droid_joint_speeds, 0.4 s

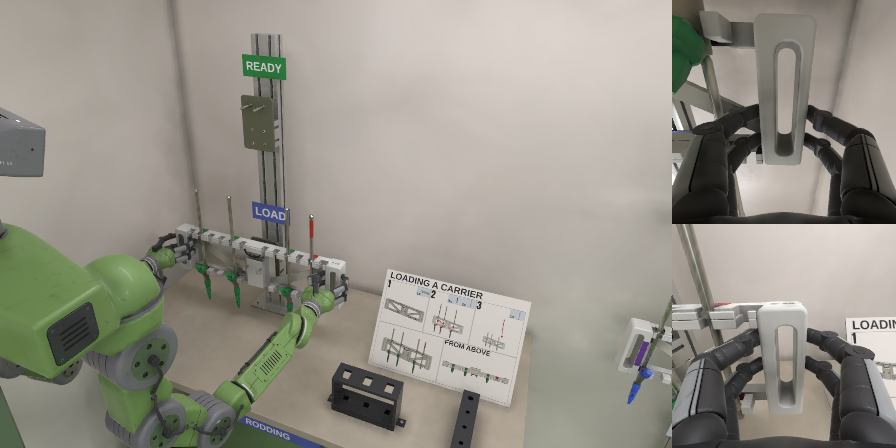R joints 10 1 32 70 46 -19 54, 760 -269 262, 100 1 -1, 1 -100 0, 42, tips 19 -29 146, 18 28 146, -18 28 146, -18 -29 146. L joints 11 3 24 76 42 -20 -121, 756 280 262, 100 1 -1, -1 100 0, 42, tips 19 28 146, 18 -30 146, -18 -30 146, -18 28 146. Torso joints 805. Base. Camera -319 -722 1056, 82 34 -46, 39 -92 2

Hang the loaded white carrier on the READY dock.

[0.04, -0.29, 0.12, 0.23, -0.02, -0.08, 0.07, 0.79, 0.000, 0.000, 0.000, 0.000, 0.000, 0.000, 0.000, 0.000, 0.000, 0.000, 0.000, 0.000, 0.03, -0.26, 0.08, 0.24, -0.01, -0.08, 0.06, 0.79, 0.000, 0.000, 0.000, 0.000, 0.000, 0.000, 0.000, 0.000, 0.000, 0.000, 0.000, 0.000, 0.001, 0.000, 0.000, 0.000]
